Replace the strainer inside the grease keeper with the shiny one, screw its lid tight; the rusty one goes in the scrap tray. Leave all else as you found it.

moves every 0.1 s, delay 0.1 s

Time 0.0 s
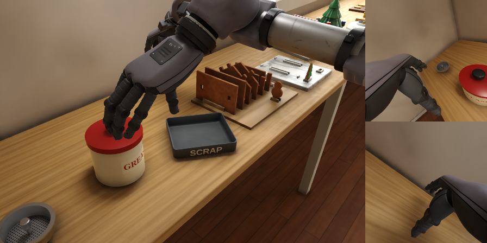C534 R481592468500600500428500570096t515488623i526605624m505606625r484606622l460602603e564493444 L484567351482598504582513556096t515512623i526395624m505394625r484394622l460398603e580530315

hold
Rt500499500i500502499
Rt500492497i501510495m500506497r500503499l500501500
Rt500483491i502517490m500513492r499511494l499506496
Rt500479487i503523484m500521485r498520487l498511492
Rt500483487i502520483m500520484r498521484l496518485
Rr499512489l496517484
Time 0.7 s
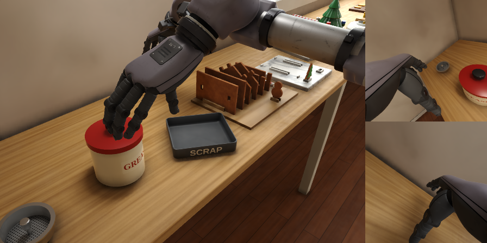C534 R481592468500600500428500570096t515472615i528621617m505619617r483617616l459606601e564493444 L484567351482598504582513556096t515512623i526395624m505394625r484394622l460398603e580530315

Rt500496496i501506493m500507494r499506494
Rr500504496
Rt500501500i500500501m500500501r500501499
R499502500499502503500t500505503i499495504m500495504r501495504l501497504 L499507500499505503500t500497501i500503501m500504500r500504500l501503501
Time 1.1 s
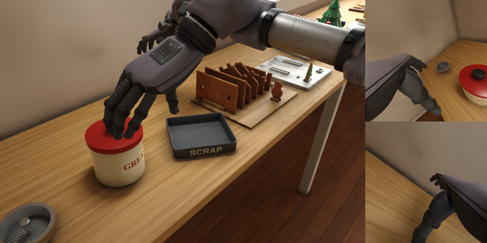C534 R481592468500600500428500570096t515463607i529632604m505633606r481631604l456623585e564493444 L484567351482598504582513556096t515512623i526395624m505394625r484394622l460398603e580530315

R497505500496505508500i499494505m500494505r501495505 L497518499496512507500t500493501i499507501m500507500r501507500l501505503
R497508500494508513500t500501500i500496503m500497502r500496504 L498525504496522511500t500490501i499510501m500510500r501510500l501507503
R495509503493510517500t500503502i500498501 L500528514497532513500t500489500i499510500m500510500r501510500l501506503
R496509505494510519500t500499500i500499501m500499502 L506524524498536511500t500490500i499509500m500511500r501510500l501505502
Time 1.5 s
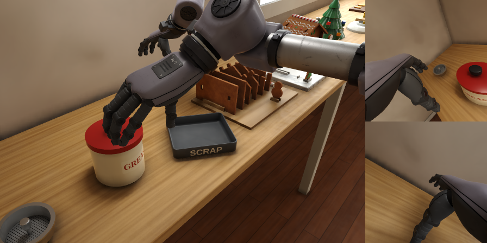C534 R479594468489599495434496575096t515468610i528627609m505628610r482627608l456620588e566496444 L482573351473596503589523540088t515505624i525402626m505401625r485401622l461403606e582528310

R500508507496509521500t500501501i500501500m500499500e506508500 L511518531500537508500t500490500i499510500m500511500r501510500l501506502
R501506508498507521500t500504503i500499501m500498501e501502497 L512511534502535506500t500490500i499510500m500511500r501511500l502508502
R501502505499503516500t500499499i500499501m500499501e497499494 L512506531504530505500t500494500i499510500m500510500r501510500l502509501
Re496498494 L512502525505523503500t500496500i500504500m500505500r500505500l502507501
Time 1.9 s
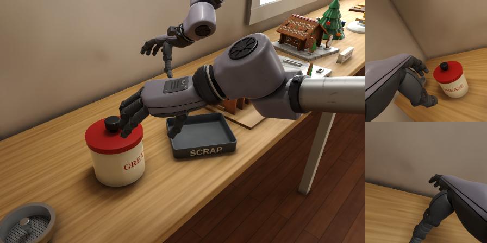C534 R478597471460591492446483583096t515469612i528627609m505627610r482626608l456620589e569501444 L486581364466592518593536491062t515492624i524415626m505415625r486415622l463411609e583524301

L511499524505520501500t500496500i500503500m500503500r500503500l501505500
L510498525505519501500r500502500l501504500
L508499519505514501500t499500500
R500500500 L504499508503507500500t500495500i500504500m500502500
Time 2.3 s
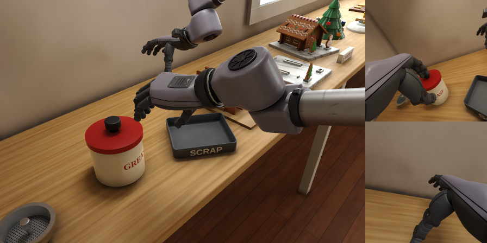C534 R478597471454589492448481583096t515467610i528626610m505627612r482626608l456620589e568500442 L490581374470590532586540468052t515487624i523420626m505421625r486420622l465419609e581523299

Lt500499500i500501500m500501500
L500500500t500497500i500501500m500501500
Lt500501500i500499500m500499500
R499500500500500501500
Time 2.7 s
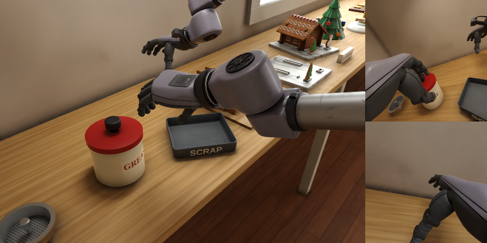C534 R478597471455589492448481583096t515467610i528626610m505627612r482626608l456620589e568500442 L492581377473589537582541461047t515484624i523423626m505422625r486421622l465421609e580523298

R498499500499499504500
R495498500498498507500
R493495500496497511500
R493492500495495515500
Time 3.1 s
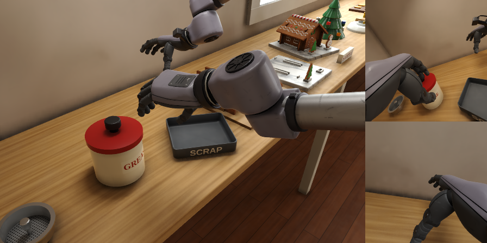C534 R476596470449585489448479583096t515467610i528626610m505627612r482626608l456620589e570502442 L492581377473589537582541461048t515485624i523422626m505421625r486421622l465421609e580523298

R495488499495493519500
R500484498496491521500
R506480495497489521500
R513477493498488520500
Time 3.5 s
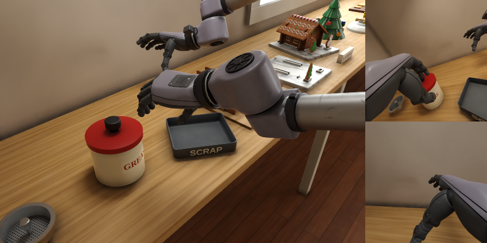C534 R474590469430567477445470578096t515467610i528626610m505627612r482626608l456620589e578512439 L492581377473589537582541461048t515485624i523422626m505421625r486421622l465421609e580523298

R518476490498488518500
R521477488499488516500
R520480488500490513500
R517485490500492509500
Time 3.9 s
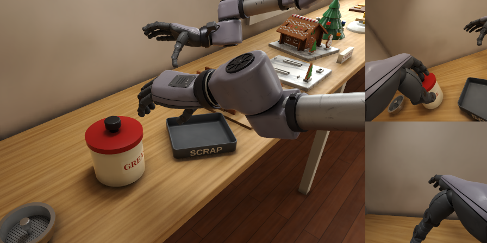C534 R481580465421549463441457569096t515467610i528626610m505627612r482626608l456620589e591523433 L492581377474589538582541461048t515485624i523422626m505421625r486421622l465421609e580523298

R511491492500495506500
R505495496
R501498499500499501500
hold
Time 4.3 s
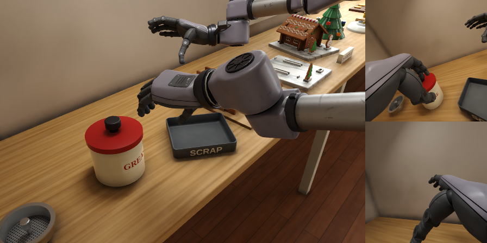C534 R485576462420543458440453565096t515467610i528626610m505627612r482626608l456620589e597527430 L492581377473589537582541461048t515485624i523422626m505421625r486421622l465421609e580523298

hold
R507496500498499502500 L508504512503510499500
R515492500497498504500 L517507524507522499500
R523489500496497504500 L524506537510532499500
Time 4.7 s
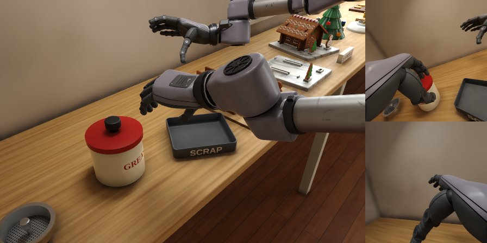C534 R486575462420542457440453565096t515467610i528626610m505627612r482626608l456620589e598528430 L493582379476588540580541458048t515485624i523422626m505421625r486421622l465421609e579524298

R527486499494496504500 L526502545511539500500
R532485495493496504500 L526499551509544503500
R537486492492497503500 L525497552505546506500
R542488488491497501500 L525498551500548508500
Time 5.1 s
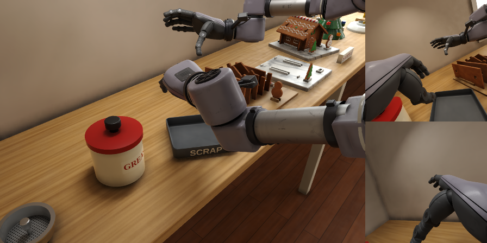C534 R499569460420533449440455566096t515467610i528626610m505627612r482626608l456620589e608532425 L506582401505581559542552425048t515485624i523422626m505421625r486421622l465421609e568528302

R541490485490498499500 L523499546494547509500
R540493483490500496500 L520500539489545511500
R541496481491501494500 L519499533486544513500
R540500481491502493500 L516498522485542516500
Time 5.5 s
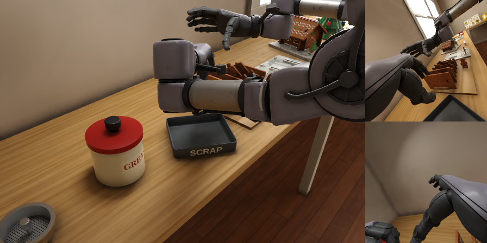C534 R515565455422529444437465570096t515467610i528626610m505627612r482626608l456620589e625536413 L515582418524587543485547413048t515485624i523422626m505421625r486421622l465421609e549535322

R539504481491503492500 L514495515486541518500
R538507480492504490500 L513492508488540519500
R534508482494504490500 L513489502491537517500
R529510484495504491500 L512488498494533514500
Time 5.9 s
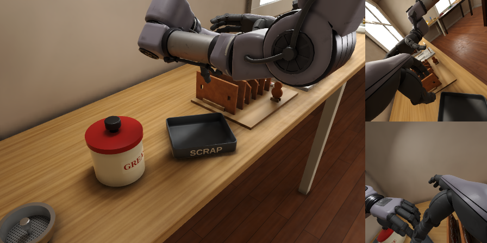C534 R534567446423533445438484577096t515467610i528626610m505627612r482626608l456620589e638534398 L522581424514599509424516437049t515485624i523422626m505421625r486421622l465421609e541535343

R525510487497503491500 L511488497496528510500
R521509488498503492500 L510489497497522507500
R517508490498502493500 L508491496498516504500
R514507492498501495500 L505494497499510502500
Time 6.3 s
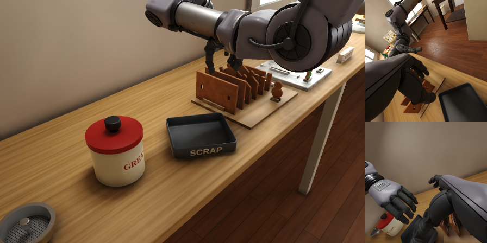C534 R544571440425540447441496580096t515467610i528626610m505627612r482626608l456620589e645531388 L526576422501600501405501469049t515485624i523422626m505421625r486421622l465421609e544534353

R511506494499501496500
hold
hold
R499500500500500500500
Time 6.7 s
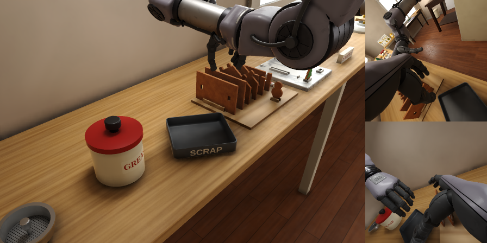C534 R548573438426543447442500581096t515467610i528626610m505627612r482626608l456620589e647529384 L527575422500600500403500475049t515485624i523422626m505421625r486421622l465421609e546534355

R500500500
hold
B502499505
B507497514
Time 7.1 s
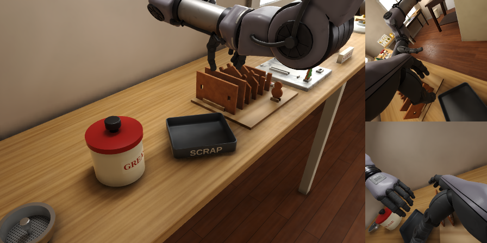C534 R548573438427543447442500581096t515467610i528626610m505627612r482626608l456620589e647529384 L527575422500600500403500475049t515485624i523422626m505421625r486421622l465421609e546534355

L499500501 B512496524
B516494534
B521493543
B525491552
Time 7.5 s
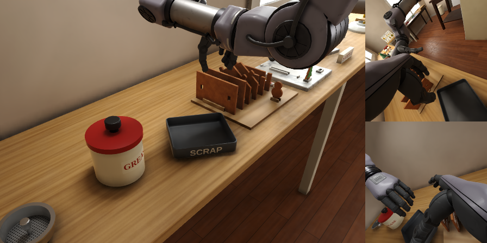C534 R540573439431543442435500576096t515467610i528626610m505627612r482626608l456620589e644529391 L520575421500600500406500467049t515485624i523422626m505421625r486421622l465421609e544534356

B528490559
B532489565
B535489571
B537488577
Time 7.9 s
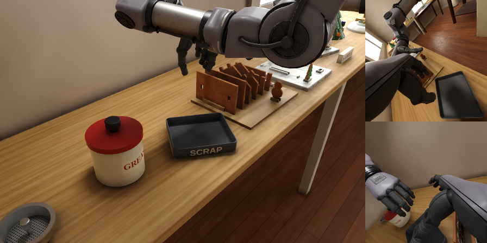C534 R523573438443543430423500563096t515467610i528626610m505627612r482626608l456620589e634529409 L506575417500600500413500451049t515485624i523422626m505421625r486421622l465421609e542534357

B538488580
B539487580
B541487583
B540487581
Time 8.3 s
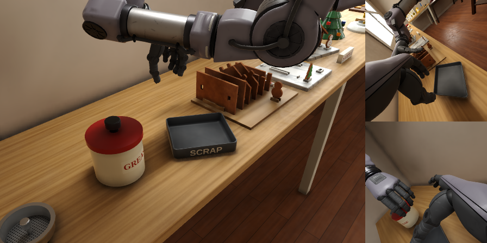C534 R499573433461543419410500543096t515467610i528626610m505627612r482626608l456620589e615529430 L488575408500600500427500431049t515485624i523422626m505421625r486421622l465421609e538534358

B539488580
B537488577
B535489572
B532490566
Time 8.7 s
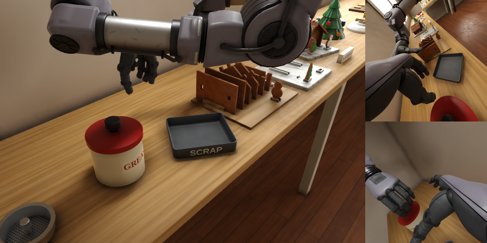C534 R479573422481543412402500521096t515467610i528626610m505627612r482626608l456620589e591529446 L474575395500600501445500416049t515485624i523422626m505421625r486421622l465421609e533534358

B529490560
B525491553
B521492545
B517494535
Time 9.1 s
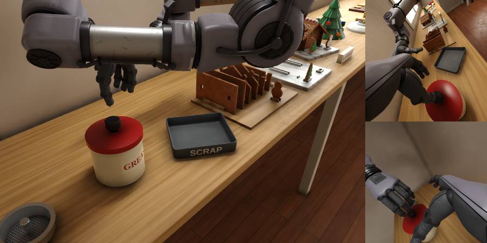C534 R465573411496543410400500504096t515467610i528626610m505627612r482626608l456620589e571529455 L465575384500600501460500408049t515485624i523422626m505421625r486421622l465421609e530534358

B512495526
B507497515
hold
hold
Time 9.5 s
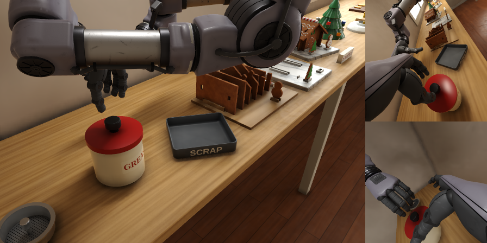C534 R461573406502543410400500497096t515467610i528626610m505627612r482626608l456620589e562529458 L462575379500600500466500406049t515485624i523422626m505421625r486421622l465421609e528534357

hold
hold
L500500500
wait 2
R500510495499500500500t500502502i500498502m500498502r500498502l500499502 L498512503500507500500t500499500i500501500r500501500l500501500
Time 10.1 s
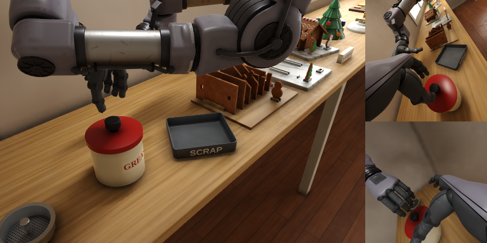C534 R461573406502543410400500497096t515467610i528626610m505627612r482626608l456620589e562529458 L463575379500600500466500406049t515485624i523422626m505421625r486421622l465421609e528534357

R499520489497500500500i500499501m500499501 L496525506500514500500m500501500
R499526487497500500500t500506504i500497502m500498501 L496531506500518500500
R499527487497500500500t500502501i500499501 L497531504500518500500t500498500i500502500m500502500r500502500l500502500
R499528486497501500500t500500499 L499529502500516500500t500495500i499506500m500505500r500505500l501505500
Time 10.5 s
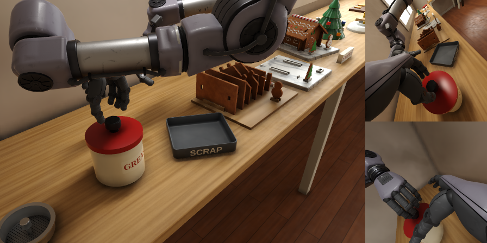C534 R461581402502540408400500497096t515471613i528624612m505625613r482624610l457618590e559530457 L461585381500600500448500415047t515485624i523423626m505422625r486422622l465422609e524533359

R499527486497501500500 L499521501500512500500t500492500i499509500m500508500r501508500l502508500
R500527486497500500500 L500511500t500490500i499510500m500510500r501510500l502510500
R499527486497500500500 L500504500t500489500m500510500r501511500l502510500
R499527486497500499500 L500501500500500501500t500500499i500503499m500500499r500505500l501505500
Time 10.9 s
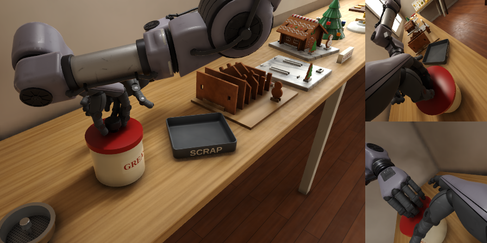C534 R460593396502535406400499498096t515470612i528624613m505625613r482624610l457618590e551533457 L461593382501600500436501423030t515477625i522432626m505431626r487432622l468432609e519531360

R500528486497500499500t500500502i500497502m500499501r500497502l500500501 L500501500t501490497i499508498m500500499r500503500l501503500
R499528487497500500500t500504505i499494505m500495504r501494504l501497504 Lt502478493i499514496m500504498
R499527487497500500500t500508505i499491506m500492506r501491506l502493506 Lt503470490i499517495m500507498
R499523488497500500500t500511506i499490507m500490508r501490507l502491508 Li499517494
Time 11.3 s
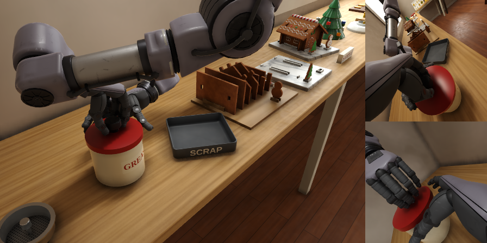C534 R460604390502530405400500498096t515473615i528620616m505622616r482620613l457616593e540535456 L461593381500600500436500423027t515475624i522433626m505432625r488437622l468436609e519531360

R500518491i499489507m500489507r501489507l502491507 Lt503470490i498520494m500509498r500503500l500502500
R500511496t500501502i499489506m500489506r501489505l502490507 Lm500509497
R499504499500500500500t500490494i499489504m500489503r501489503l502491506 Li498518494
R501501502i500497501m500489502r501489501l502492505
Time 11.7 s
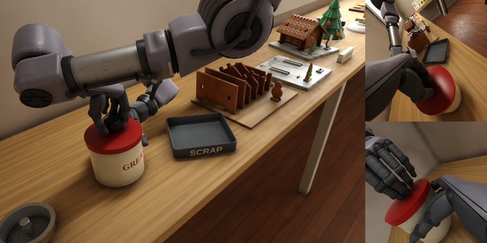C534 R460610386501528404400500498096t515480620i526610623m505610624r484608621l460605601e529536456 L461593381500600500437500423026t515474624i522434626m505433625r488439622l469438609e519531360

R502501502t500500499i500498501m500501500r500497500l501496502
Rt500524510i500496501m500501500r500499500
R502501501i500495502m500501500
Rt500516507r500498501
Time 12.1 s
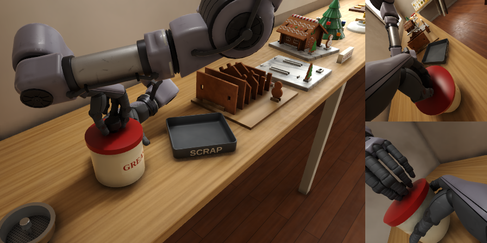C534 R460610387501528404400500498096t515480619i526607624m505606625r484602621l461598605e528536456 L461593381500600500436500423026t514474624i522434625m505434625r488440622l469438609e519531360

Ri499493502r500496501
Rt499510504i499492503r500496501
Rt499509503r500497501
hold
hold
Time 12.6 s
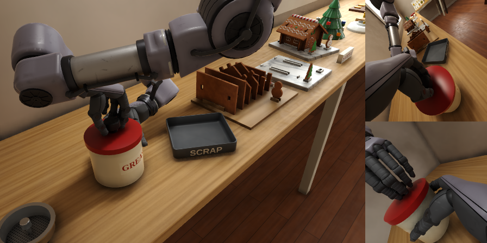C534 R460610387501528404400500498096t515483621i526608624m505607625r484602622l461598605e529536456 L461593381500600500436500423026t514475624i522434625m505434625r488440622l469438609e519531360

hold
Rt500508503i500494502r500498500
Rt500503501i500498501m500499500r500499500
Rt500500499i500501500m500501500r500501500
Rl500501499 Lt505470489
Ri500501499m500502499r500501500l500502499
Rt500500499i500501499r500501500
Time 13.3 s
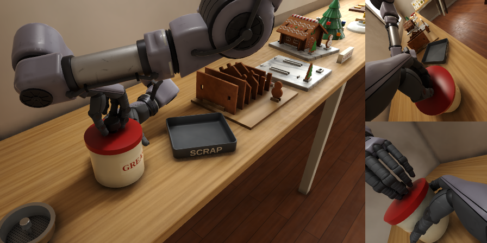C534 R460611387501528404400500498096t515480619i526609623m505608625r484603622l461599604e529536456 L461593381500600500436500423026t515475624i522434625m505434625r488440622l469438609e519531360

Rt500498498i500503498m500503498r500503500l499503498
Rt500491494i501507495m500508495r499508497l498508495
Rt500486490i501511492m500513491r499512493l497515489
Rt500484489i501511492m500513492r499514491
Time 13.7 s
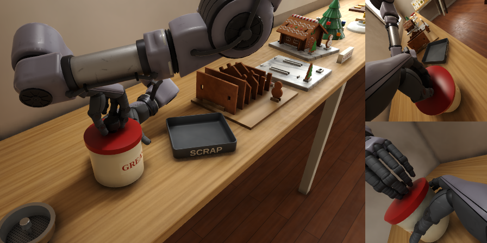C534 R460611387502528404400500498096t515474614i527614619m505614621r484609620l459606600e529536456 L461593381500600500436500423025t514474624i522434625m505434625r488440622l469438609e519531360

Rt500491494r499508495l498509493
Rt500497498m500504498r499508495l499504496
Rt500501501m500501499
Rt500502501
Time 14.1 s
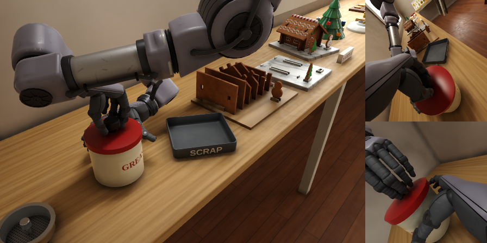C534 R460610387501528404400500498096t515463607i528623613m505624614r482622612l457616592e529536456 L461593381500600500436500423025t514474624i522434625m505434625r488440622l469438609e519531360

Rt500503502r500501499l499503497
R501500501t500503502
Rt500503502
Rt500503502
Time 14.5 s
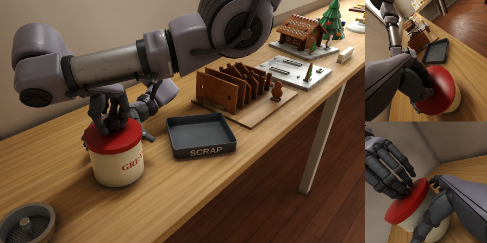C534 R460610387501528404400500498096t515466609i528623613m505624614r482624610l457618591e529536456 L461593381500600500436500423025t514474624i522434625m505434625r488440622l469438609e519531360

Rt500503502
hold
R500500500500502500500t500502503i500497503m500496503r500496503l501496504
R501500497500506500500t500505505i499493505m500492505r501492505l502493506
R501500496500507500500t500509506i499490507m500490507r501490507l502491508
